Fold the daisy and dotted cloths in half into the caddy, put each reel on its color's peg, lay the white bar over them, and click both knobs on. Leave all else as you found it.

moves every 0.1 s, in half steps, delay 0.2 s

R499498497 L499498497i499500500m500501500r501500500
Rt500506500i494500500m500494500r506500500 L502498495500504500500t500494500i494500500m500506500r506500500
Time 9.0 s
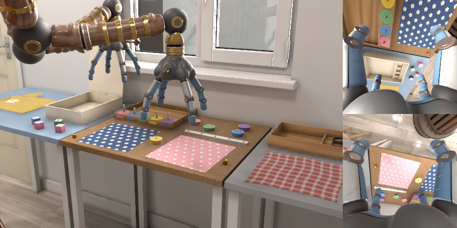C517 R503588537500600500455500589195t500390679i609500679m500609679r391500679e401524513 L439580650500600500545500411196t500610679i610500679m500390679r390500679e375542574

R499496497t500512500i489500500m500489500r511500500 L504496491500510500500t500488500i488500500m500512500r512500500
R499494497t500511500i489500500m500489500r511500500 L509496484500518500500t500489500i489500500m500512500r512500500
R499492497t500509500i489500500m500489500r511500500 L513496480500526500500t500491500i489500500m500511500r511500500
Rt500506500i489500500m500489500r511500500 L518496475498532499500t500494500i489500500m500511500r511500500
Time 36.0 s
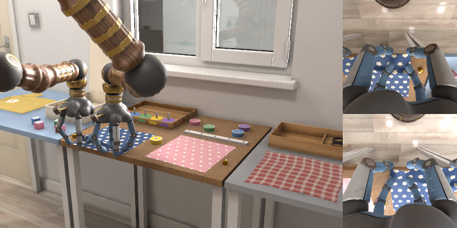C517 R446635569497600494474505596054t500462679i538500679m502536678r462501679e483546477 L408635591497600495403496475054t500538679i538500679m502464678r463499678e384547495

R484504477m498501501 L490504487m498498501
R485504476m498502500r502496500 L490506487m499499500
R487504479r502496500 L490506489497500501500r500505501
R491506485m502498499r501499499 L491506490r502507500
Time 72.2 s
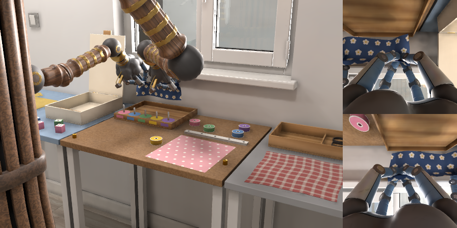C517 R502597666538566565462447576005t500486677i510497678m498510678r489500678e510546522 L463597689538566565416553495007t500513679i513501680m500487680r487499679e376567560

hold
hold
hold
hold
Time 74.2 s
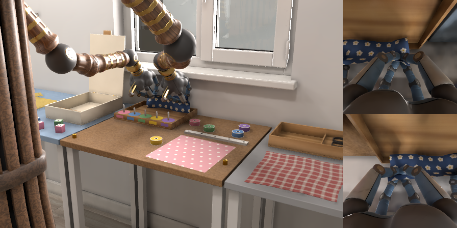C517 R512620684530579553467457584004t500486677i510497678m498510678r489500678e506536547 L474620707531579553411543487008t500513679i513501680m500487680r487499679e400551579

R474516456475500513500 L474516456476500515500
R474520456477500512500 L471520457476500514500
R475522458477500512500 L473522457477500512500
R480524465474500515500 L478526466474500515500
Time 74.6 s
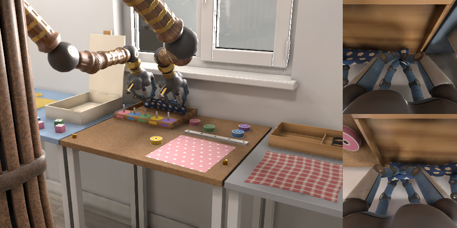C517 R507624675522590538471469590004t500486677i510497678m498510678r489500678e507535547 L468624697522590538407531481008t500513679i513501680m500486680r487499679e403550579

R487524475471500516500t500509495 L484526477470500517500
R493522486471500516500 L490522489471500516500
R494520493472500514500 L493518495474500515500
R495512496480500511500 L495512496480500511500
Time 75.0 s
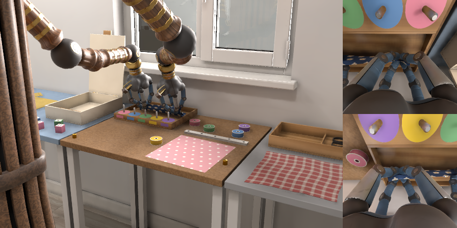C517 R504629669513597522473482595004t500486677i510497677m498510678r489500678e504531554 L465629691513597522404518477008t500513679i513501680m500486680r487499679e407544587

R495504496488500508500 L495504498488500508500
R498500495i484502490m502482489 L495500496494500504500
R499496497498500499500r518499490
hold
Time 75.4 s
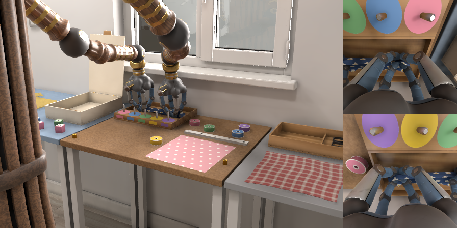C517 R503632668505599509474492596004t500487677i510498677m498511678r488501678e500528562 L464632691505599509403508475008t500513679i513501680m500486680r487499679e409538595

Rm502483489
Ri485503491r517500490 Lm500503499
R499498497t500504497i491503494m502490493r511500493 L496498498499500502500t500502500i501499499m500500499r499501500
R496498494497500501500t500497500i503503499m502502498r498500498 L495498496497500501500t500506500i506499499m500495499r494501500
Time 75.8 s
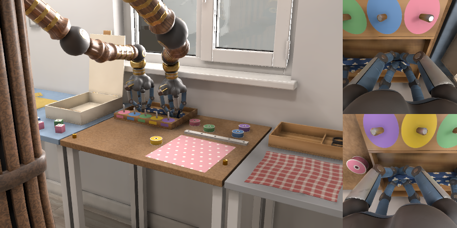C517 R503632668505599509474493596005t500486677i510497677m498511678r489500678e500528562 L464632690505599509403507475008t500513679i513501680m500486680r487499679e410538595

R491498485494500504500t500492501i512502501m502511500r490500500 L490498487494500504500t500509500i509500499m500491499r491501500
R486496478490500507500t500491502i513502502m502512501r488499501 L486498478491500505500i509500500r491501500
R485494474489500506500i512501502m501511501e496488514 L485494474489500504500
R486490476491500505500i505500501m500505501r495500501 L485490474491500505500r497500500
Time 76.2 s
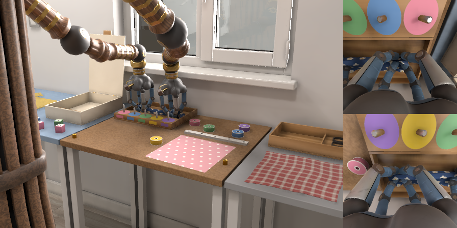C517 R501632665502600505474496596019t500480678i518500678m500518678r482500678e499528563 L463632688503600505403504475022t500521679i520500679m500480678r480500679e410537596

R489476480495500502500i501500500 L487476479494500504500i501500500
R488464482m500499500 L490464483e511496490
R490466487t500501500i499500500 L492466488
R493478490 L495476491
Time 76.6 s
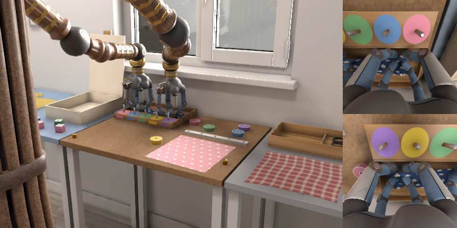C517 R499629662501600500474500597027t500477679i524500679m500524679r477500679e503527560 L460629684500600500403500475026t500523679i523500679m500477679r477500679e411538592

R496488494 L495488496
hold
hold
hold
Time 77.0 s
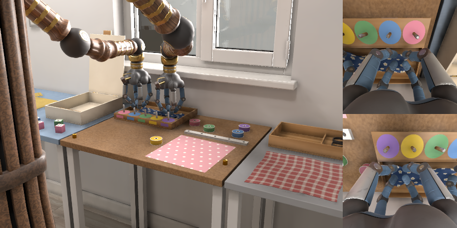C517 R499625660500600500474500597025t500478679i523500679m500523678r477500679e505527559 L459625683500600500403500475026t500523679i523500679m500477679r477500679e411539591

R497482497t500497500i503500500m500503500r497500500 L497482497t500503500i503500500m500497500r497500500
R496462494t500491500i509500500m500509500r492500500 L496464494t500509500i508500500m500492500r492500500
R491442485499500502500t500486500i514500500m500514500r487500500 L491446485t500514500i514500500m500486500r486500500
R482434472t500488500i513500500m500513500r488500500 L483436475499500502500t500512500i513500500m500487500r487500500
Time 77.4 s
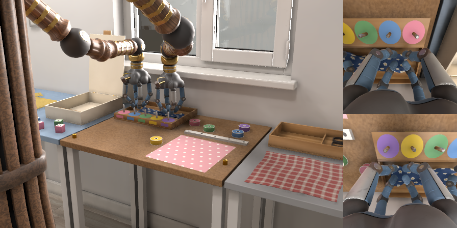C517 R498623660501600500474500597028t500476679i524500679m500524678r476500678e506527557 L459622683500600500403500475028t500524679i524500679m500476679r476500679e411539589

R467446450497500501500e526504470 L470448454497500503500
R455470430495500502500e520516459 L457466435495500502500
R447488417492500503500e512528453 L449486423494500504500
R445500417491500505500e504534451 L447500417494500504500
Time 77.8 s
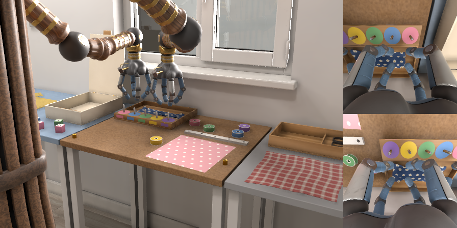C517 R492610650500600499474501597055t500463679i538500679m500537678r463500678e513529548 L454610673500600499403499475056t500538679i537500679m500463679r463500678e409545579

R445514417e499538449 L449514418492500503500
R449526418495500502500e492540448 L452526422492500503500
R455540428495500502500e488538453 L457540433
R465546441e485534460 L464548447497500503500
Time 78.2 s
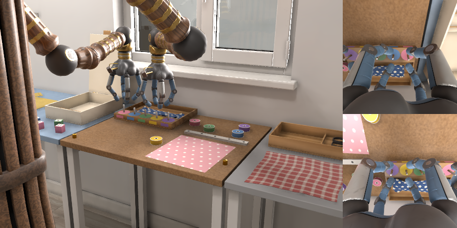C517 R482612634498600496474503597056t500463679i538500679m500538678r463500678e513538535 L444611658498600496403497475056t500538679i538500679m500462679r462500679e399555566

R473538457e486524472 L475542463
R483524475 L484528477
R492510488 L491512490
hold
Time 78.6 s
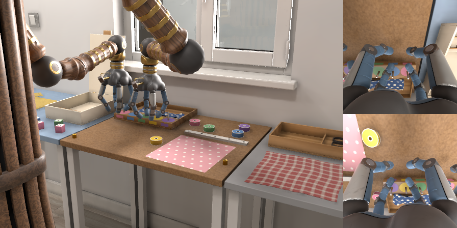C517 R475620623497600494474505596056t500463679i538500679m500538678r463500678e510544528 L438620648497600495403495475056t500538679i538500679m500462679r462500679e389561560

R498498499
hold
hold
B497496500
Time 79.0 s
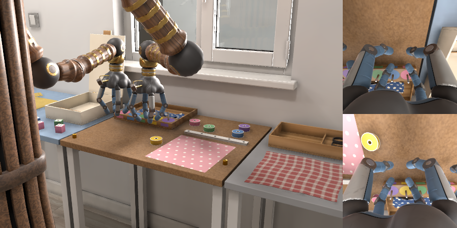C517 R475621622497600494474505596056t500463679i538500679m500538678r463500678e510544527 L438621647496600494403495475056t500538679i538500679m500462679r462500679e389561560

B493488500
B488479500
B483472500
B478465500
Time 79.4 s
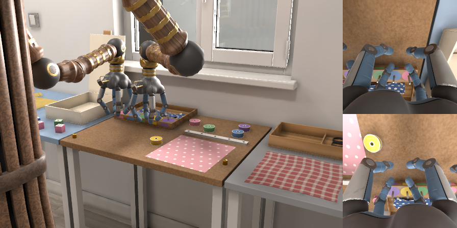C517 R477621618497600493474506596056t500463679i538500679m500538678r463500678e513544523 L440622643497600493403495475056t500538679i538500679m500462679r462500679e392561556

B474458500
B471452500
B469448500
B467445500
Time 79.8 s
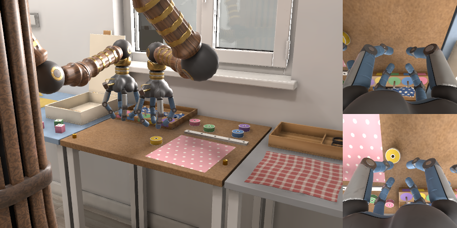C517 R487621599497600494474505596056t500463679i538500679m500538678r463500678e523544504 L450621624497600494403495475056t500538679i538500679m500462679r462500679e401561537

B465443500
B464442500
B465443499
B466444499
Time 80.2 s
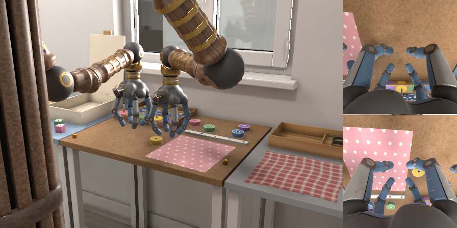C517 R501621573497600494474505596056t500463679i538500679m500538678r463500678e536544479 L464621598496600494403495475056t500538679i538500679m500462679r462500679e415561512

B468447500
B470451500
B473456500
L496500500 B477461500
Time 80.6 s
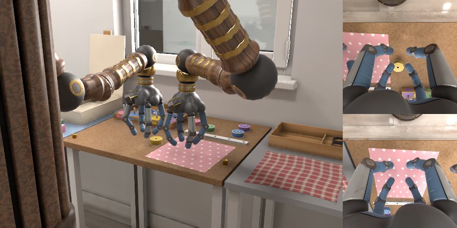C517 R516621546497600494474505597056t500463679i538500679m500538678r463500678e549544455 L478621572496600494403495475056t500538679i538500679m500462679r462500679e429561488

B481468500
B485476500
B490485500
B495493500
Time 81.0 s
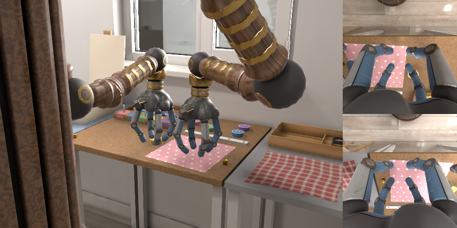C517 R523621533497600494474505596056t500463679i538500679m500538678r463500678e557544440 L486621558496600494403495475056t500538679i538500679m500462679r462500679e436561473

hold
hold
hold
R500498496
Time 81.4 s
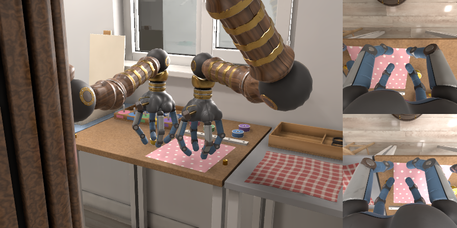C517 R523621533497600494474505596056t500463679i538500679m500538678r463500678e558544438 L485622558496600494403495475056t500538679i538500679m500462679r462500679e437561471

hold
hold
hold
hold
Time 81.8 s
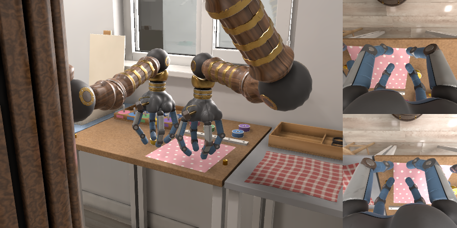C517 R523621532497600494474505596056t500463679i538500679m500538678r463500678e558544438 L486621557496600494403495475056t500538679i538500679m500462679r462500679e437561471

R497512503 L496512500
R494526504 L495528502
R494540504 L492542503
R493546506 L492546503
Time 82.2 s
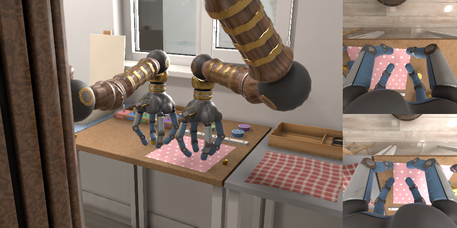C517 R523625533497600494474505596056t500463679i538500679m500538678r463500678e557544438 L485626558496600494403495475056t500538679i538500679m500462679r462500679e437561471

R494540504 L492540503
R497528503 L495528502
R498520499 L496520498
R497514497 L497514497
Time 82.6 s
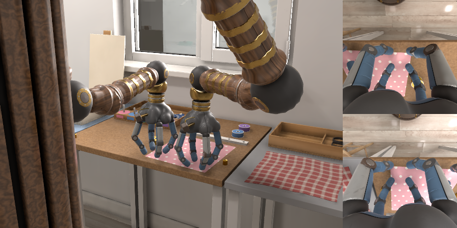C517 R522633534497600493474505596056t500463679i538500679m500538678r463500678e554546440 L484633559496600494403495475056t500538679i538500679m500462679r462500679e435562472

R493508490 L492508488
R488502484m499500501 L487502479
R484502477r500499501 L484502473
R485502476e501504487 L482502472r502502500e482510486
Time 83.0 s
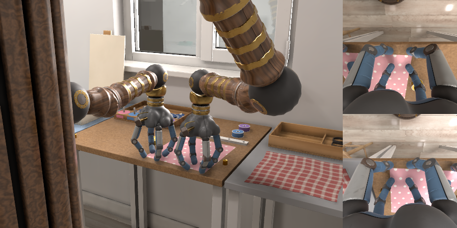C517 R521635532497600495474504597057t500463679i538500679m498539679r462501678e553547438 L483635556497600495403495475056t500538679i538500679m499462678r461499679e432563471

R485504474m503498500e503504488 L482502472
R484504473m504498500e499506488 L483502470m503502500
R484504473m503498500r502496500 L483502470
R483504475m501499500 L482502472m504502500
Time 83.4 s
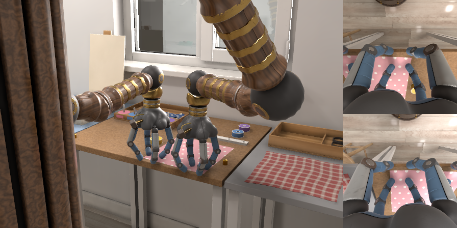C517 R519635528498600495474504597056t500463679i538500679m500538679r460504679e554549434 L480635551497600495403496475057t500538679i538500679m498461679r462500679e425566467

R487504479r503494499 L484502477
R489504484r504493499 L488502484m503501501
R492504488m500501500 L492502488r501501501
R494504489m502499500r501499500 L494502489
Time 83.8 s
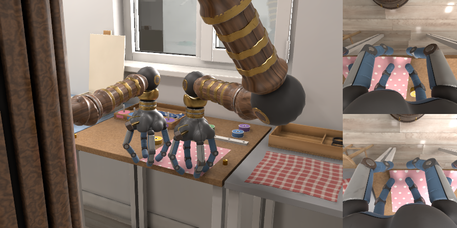C517 R517635525497600495474504597057t500463679i538500679m498539679r463498679e553550431 L478635547497600495403496475057t500538679i538500679m500462679r462500679e419568466

R493504490r499502500 L493504490m503502500
R495504491m504497499
Rm505496499 L494504493r501501499
Rm506495499 Lm503502499
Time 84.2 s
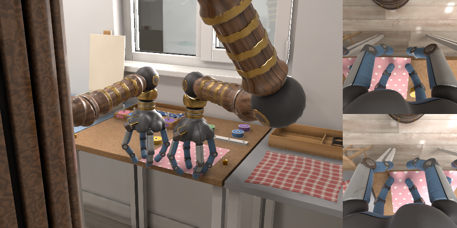C517 R516635524497600495475504597058t500463679i538500679m497541679r463499678e553551430 L477635546497600495403496475057t500538679i538500679m500462679r462499680e417569466

Rr500501500 Lr501503499
Rm506496499
Rm505497500r500501501
hold
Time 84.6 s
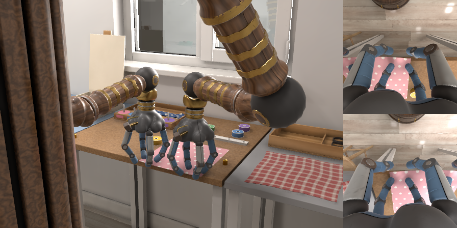C517 R516635524497600495474504597055t500463679i538500679m500537678r463500678e553551430 L477635546497600495403496475056t500538679i538500679m501463679r462500678e417569466

Rm500500501 Lm502501500
Rm499500500r499500501
R495504496m498501500
R491504490 L495502491
R489502486500500500500m498501501 L492502488500500500500m501501500
